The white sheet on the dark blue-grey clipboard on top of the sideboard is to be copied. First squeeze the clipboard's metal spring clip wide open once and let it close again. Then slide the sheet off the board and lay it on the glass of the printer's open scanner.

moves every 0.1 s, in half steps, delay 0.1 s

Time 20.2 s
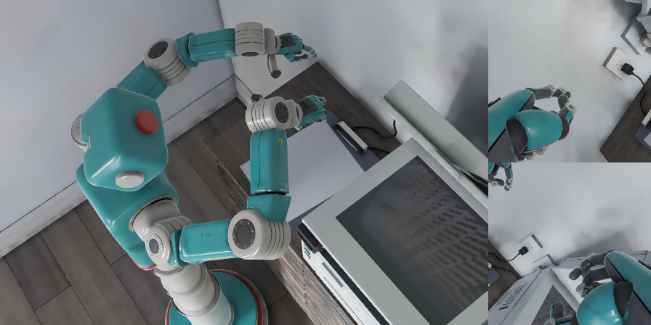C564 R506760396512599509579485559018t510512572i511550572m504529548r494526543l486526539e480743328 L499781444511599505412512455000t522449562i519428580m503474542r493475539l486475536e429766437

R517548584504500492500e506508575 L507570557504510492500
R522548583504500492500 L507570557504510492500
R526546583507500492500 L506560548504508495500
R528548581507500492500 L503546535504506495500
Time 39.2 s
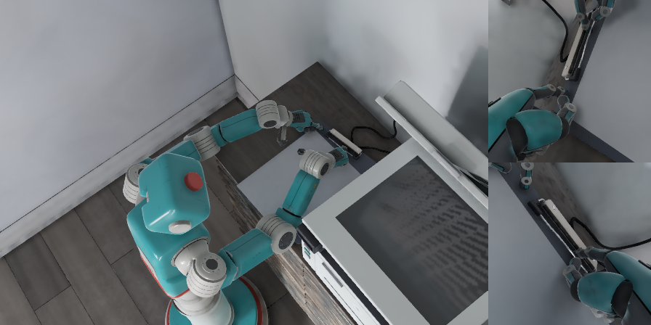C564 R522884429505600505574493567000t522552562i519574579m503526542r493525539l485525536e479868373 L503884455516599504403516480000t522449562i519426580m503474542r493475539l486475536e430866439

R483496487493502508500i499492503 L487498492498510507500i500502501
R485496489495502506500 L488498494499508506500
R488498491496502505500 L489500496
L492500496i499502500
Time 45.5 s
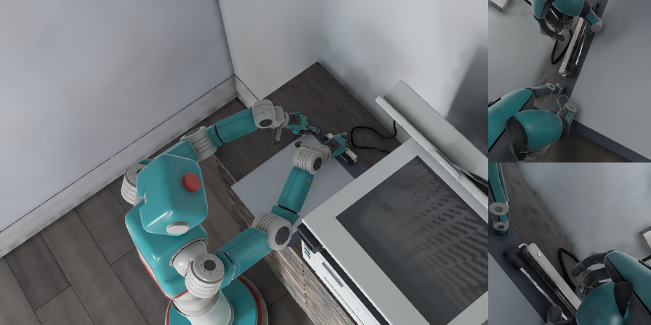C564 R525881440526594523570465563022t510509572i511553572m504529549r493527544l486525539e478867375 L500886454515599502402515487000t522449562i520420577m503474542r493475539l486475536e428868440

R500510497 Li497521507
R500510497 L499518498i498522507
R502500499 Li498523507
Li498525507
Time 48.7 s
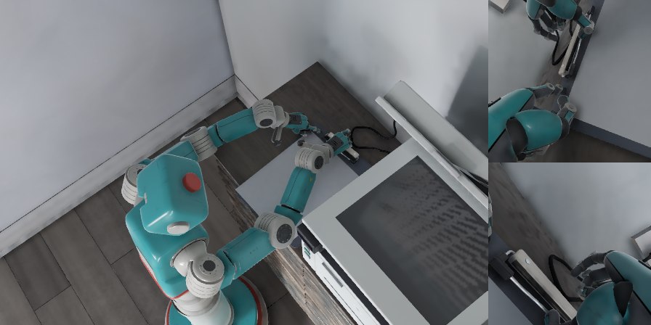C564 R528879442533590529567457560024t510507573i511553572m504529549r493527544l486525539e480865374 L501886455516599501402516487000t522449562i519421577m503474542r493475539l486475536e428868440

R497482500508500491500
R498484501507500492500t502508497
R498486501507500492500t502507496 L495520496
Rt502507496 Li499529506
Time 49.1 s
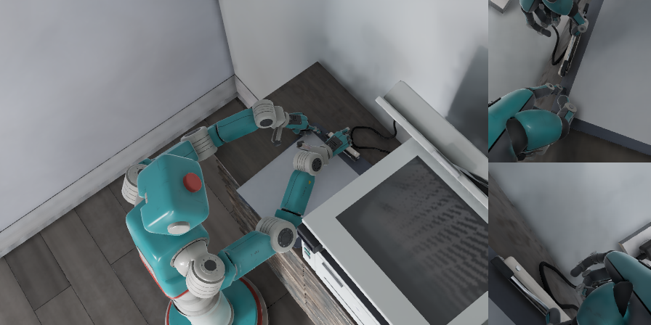C564 R528877442539586534564448557023t510508573i511553572m504529549r493527544l486525539e480867372 L501886454516599501402516487000t522449562i519421577m503474542r493475539l486475536e428868440

Rt502507496
hold
Rt502505496
hold
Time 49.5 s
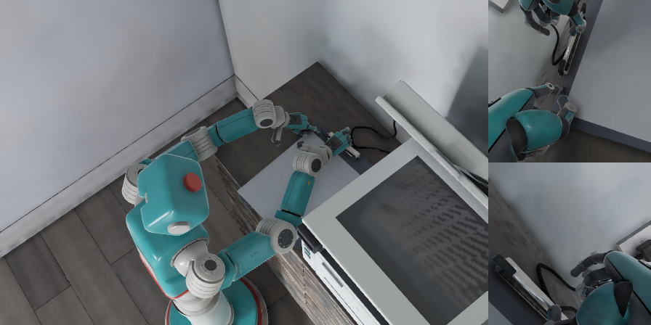C564 R528877442540584536563446556021t510510573i511553572m504529549r493527544l486525539e480867372 L501886455516599501402516487000t522449562i519420577m503474542r493475539l486475536e428868440

R494498499498500504500 Li499530506
R493504498493500510500t503504496
R493510498489500513500t503503496
R494512499488500514500t504502497
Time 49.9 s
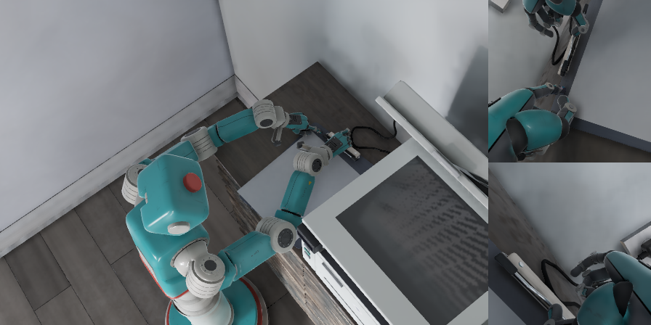C564 R528879442536587533565451558020t510511572i511553572m504529549r493527544l486525539e480867372 L501886455516599501402516487000t522449562i519420577m503474542r493475539l486475536e428868440

R494512499489500515500
R492510499489498515500t504501498
R489504496
R488498491t502500499 L495518496
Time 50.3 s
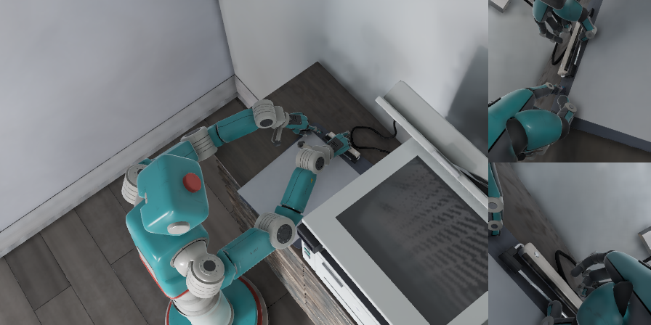C564 R526882441527593526569463562019t514512570i511553572m504529549r493527544l486525539e480864374 L501886455516599501402516487000t522449562i520420576m503474542r493475539l486475536e428868440

R490488490498502501500t498497502 L495514496
R491474492t497496502 L496512495
R495460496500500500500t497497502 L498512497502498509500
R498452501t497499501 L500512500502496509500
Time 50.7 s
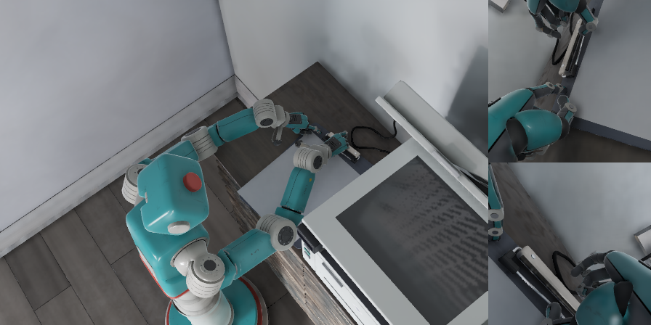C564 R525878440527593525569464562021t512510571i511553572m504529549r493527544l486525539e480865373 L501885455516599501402516487000t522449562i521422577m503474542r493475539l486475536e428867440

R498450501 L506514505502496509500
R497452500 L510516507502494509500
R499460498 L514518509502492509500i495525504
R499470498 L517522513500490510500
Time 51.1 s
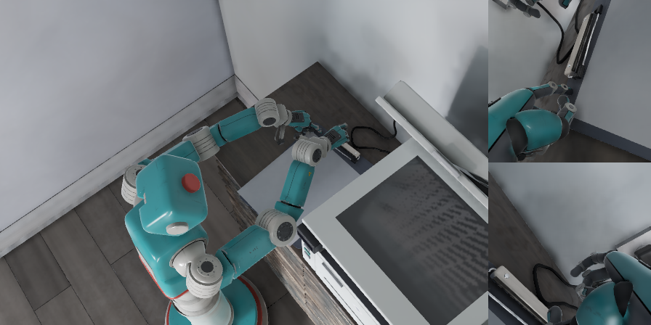C564 R525868441527593525569463562022t510509572i511553572m504529549r493527544l486525539e481860375 L503884456516599502403516483000t522449562i525430580m503474542r493475539l486475536e430865439

R500484500 L517524513501490512500i492521503
L510524510503492510500i491519503
L506512508i490517503
L501494504i490517503
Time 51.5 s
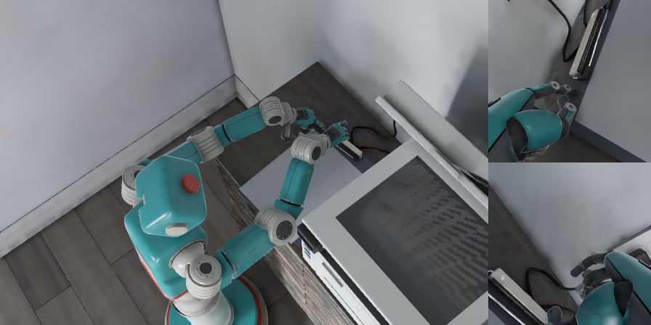C564 R524865440527593525569464562022t510509572i511553572m504529549r493527544l486525539e481857375 L506884458516599503404516478000t522449562i526433581m503474542r493475539l486475536e434861437

L489472506i490515503
R496496498 L476452505500498507500i493514502
L467440499i498500500
L466446495i502490499
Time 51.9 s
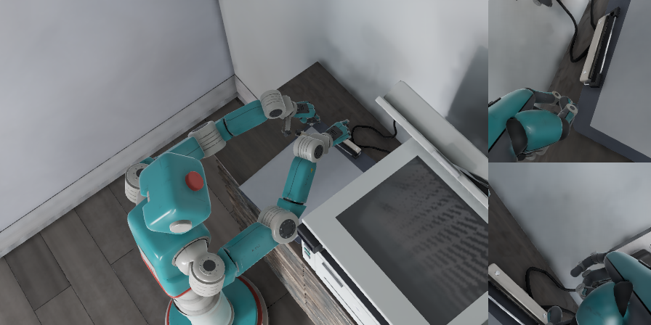C564 R525865441527593525569464562022t510509572i511553572m504529549r493527544l486525539e481858375 L505877460511599503403512477000t522450563i515446584m503474542r493475539l486475536e434859438

L476468495i503486498
Li502489498
Li501494498
Li501495498
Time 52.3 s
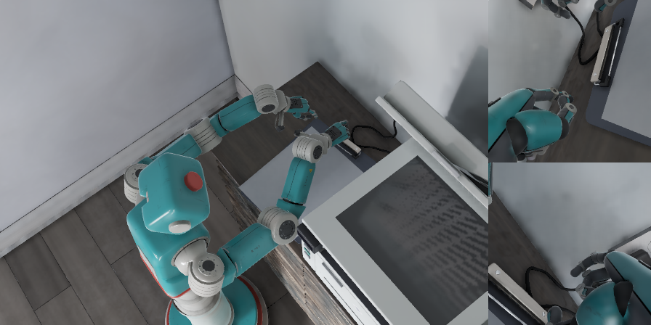C564 R525865441527593525569464562022t510509572i511553572m504529549r493527544l486525539e482858375 L501872459511599504403511477000t522449562i518433582m503474542r493475539l486475536e432858441

Li501495498
hold
hold
R496502495 L495498494
L494498492
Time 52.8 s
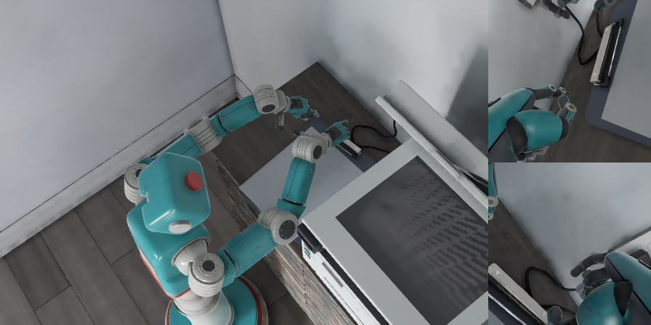C564 R525865441527593525569464562022t510509572i511553572m504529549r493527544l486525539e482858375 L501872459511599504403511477000t522449562i519428580m503474542r493475539l486475536e432858441

hold
R498498497
hold
R496498495 L496498498
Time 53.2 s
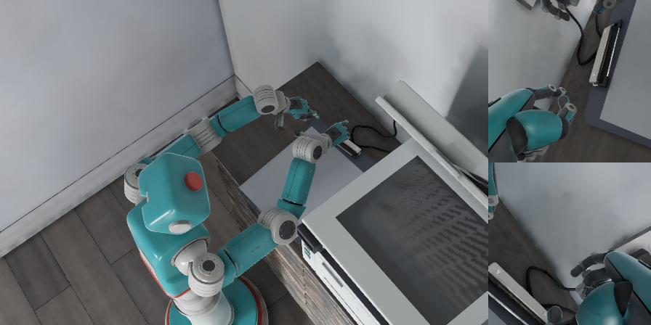C564 R525865441527593525569464562022t510509572i511553572m504529549r493527544l486525539e482858375 L501871459511599504403511477000t522449562i519427580m503474542r493475539l486475536e432858441

R496494495 L496492498
R496486495e495480504 L495484496e504482495
R496476495e494470505 L496476495e504474492
R496468495e492462506 L496470495e506464491
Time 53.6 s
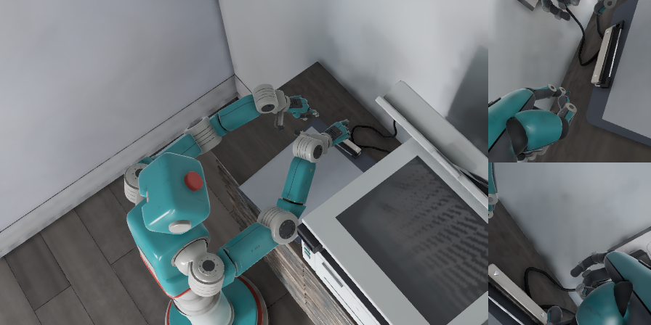C564 R525864441527593525569464562022t510509572i511553572m504529549r493527544l486525539e481857375 L501870459511599504403511477000t522449562i519427580m503474542r493475539l486475536e432857441

R496462495e490458507 L496462495e506458491
R496454495e490450507 L496454498e507452490
R496450495e492448506 L496450498e507450490
R496458495e492452506 L496458495e506454491
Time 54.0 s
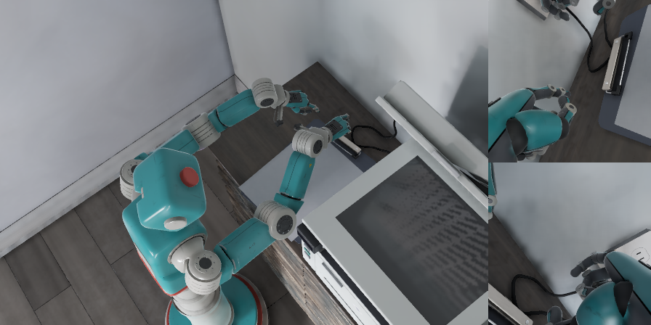C564 R525856441527593525569464562022t510509572i511553572m504529549r493527544l486525539e480849375 L501862459511599504403511477000t522449562i519427580m503474542r493475539l486475536e432849439

R496464495e492456503 L496464495e504458492
R496466495e492458503 L495466496e504460492
R496464495e492458503 L495464496e504460492
R496466495e492460503 L496468495e504460492
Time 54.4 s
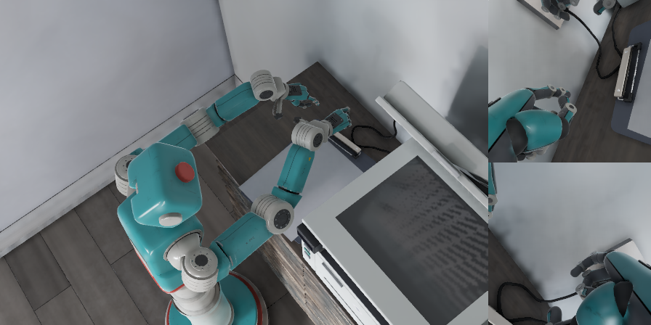C564 R525848441527593525569464562022t510509572i511553572m504529549r493527544l486525539e479840376 L501854459511599504403511477000t522449562i519427580m503474542r493475539l486475536e432840438

R495470494e492460503 L496470495502500499500e504462492
R494462495e492452503 L495462496e504454489
R495454496e492444503 L495454496e506446491
R496456495e494446505 L495456496e506448491
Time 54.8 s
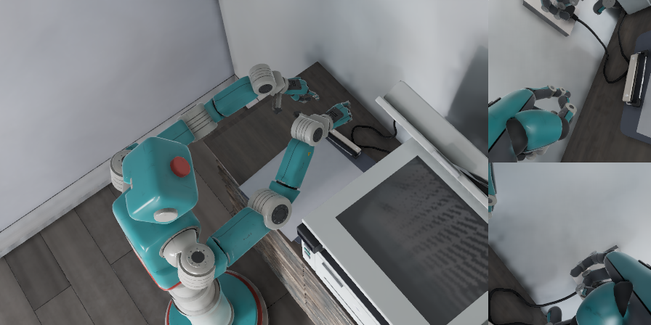C564 R525840441527593525569464562022t510509572i511553572m504529549r493527544l486525539e478832376 L501846459511599504403512477000t522449562i519427580m503474542r493475539l486475536e432832437

R495460494e494452505 L495460496e506450491
R495458494e492448503 L496458495e506448491
R495456494e494446505 L496456495e504446492
R495458494e494448505 L495458496e504448492
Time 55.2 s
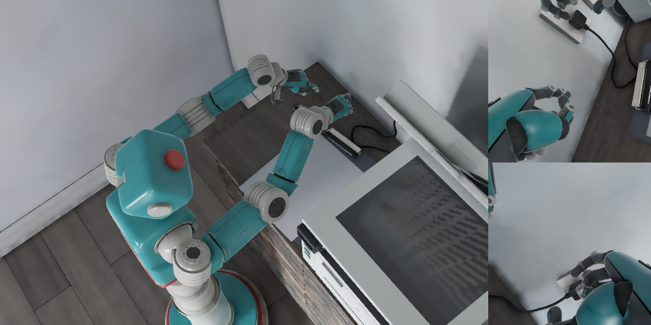C564 R525831441527593525569464562022t510509572i511553572m504529549r493527544l486525539e477822376 L501837459511599504403512477000t522449562i519427580m503474542r493475539l486475536e432823436

R496456495e494446505 L495456496e506448491
R496464495e495452504 L494464495e504454492
R495462494e495452504 L494462495e504452492
R495460494e494450502 L495460496e504450492
